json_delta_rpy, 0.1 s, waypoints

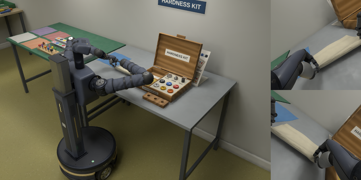R 499 -101 41, 19 12 -97, 97 12 21, 0, tips 9 43 122, 17 53 124, 7 45 63, -10 43 56, -22 42 51. L 486 111 42, 20 -15 -97, -98 -1 -20, 0, tips 15 -41 122, 17 -54 124, 7 -45 63, -10 -43 56, -22 -42 51. Base. Camera -859 -1468 1123, 60 59 -55, 69 -72 -1

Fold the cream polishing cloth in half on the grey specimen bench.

{"right": {"position": {"x": -13.4, "y": -1.2, "z": -9.0}, "rotation": {"roll": -0.6, "pitch": 2.0, "yaw": 0.0}, "thumb": {"thumb_x": 8.8, "thumb_y": 17.0, "thumb_z": -7.3}, "index": {"index_x": 3.2, "index_y": -19.7, "index_z": -9.5}, "middle": {"middle_x": -0.1, "middle_y": -0.2, "middle_z": 0.7}, "ring": {"ring_x": -0.2, "ring_y": 0.2, "ring_z": -0.2}, "little": {"little_x": 0.8, "little_y": -0.9, "little_z": 0.0}}, "left": {"position": {"x": -13.6, "y": -0.3, "z": -9.3}, "rotation": {"roll": 0.3, "pitch": -1.2, "yaw": -0.4}, "thumb": {"thumb_x": 2.7, "thumb_y": -17.9, "thumb_z": -7.5}, "index": {"index_x": 3.9, "index_y": 18.9, "index_z": -9.1}, "middle": {"middle_x": 0.0, "middle_y": -0.1, "middle_z": 0.0}, "ring": {"ring_x": -0.1, "ring_y": -0.2, "ring_z": -0.2}, "little": {"little_x": 0.6, "little_y": 0.9, "little_z": 0.7}}}
